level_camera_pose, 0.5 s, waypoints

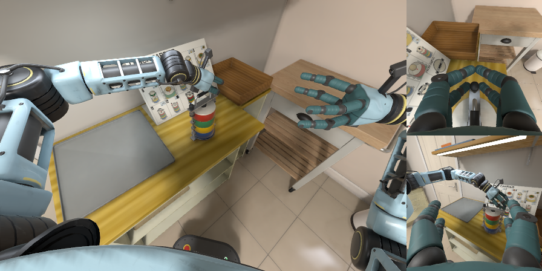R 228 212 272, -95 7 32, 32 3 95, 112, tips 19 -66 131, 19 66 131, -19 66 131, -19 -66 131. L 50 339 524, 58 59 56, 69 0 -72, 0, tips 19 9 128, 19 -6 127, -19 -14 131, -19 16 131. Base. Camera 565, 0 78 62, 100 0 0
R557553318405507532532503595112t500500500i500500500m500500500r500500500 L512585381558559556569500428000t500500500i500500500m500500500r500500500 B500500500

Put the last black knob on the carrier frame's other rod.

L512588380558559556570500428000i500501500m500511496r500490497
